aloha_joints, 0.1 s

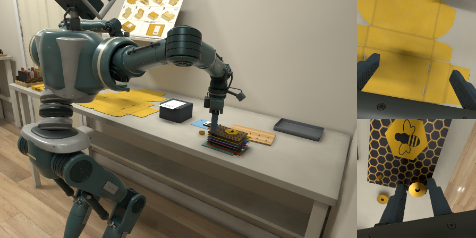R joints 39 114 -55 121 100 -70 72, 267 -478 874, -1 1 -100, -87 -50 0, 34. L joints 109 45 -87 128 -92 92 -96, 400 139 1006, 38 1 -93, 3 -100 0, 110. Torso joints 317. Base. Camera -566 -916 1251, 76 55 -35, 60 -80 5
[1.895, 0.779, -1.519, 2.229, -1.604, 1.611, -1.667, 1.00, 0.687, 1.988, -0.966, 2.120, 1.745, -1.215, 1.256, 0.31, 0.317, 0.000, 0.000, 0.000]

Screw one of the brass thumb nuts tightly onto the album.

[1.895, 0.779, -1.518, 2.229, -1.604, 1.611, -1.667, 1.00, 0.703, 1.980, -0.974, 2.121, 1.735, -1.230, 0.749, 0.31, 0.317, 0.000, 0.000, 0.000]
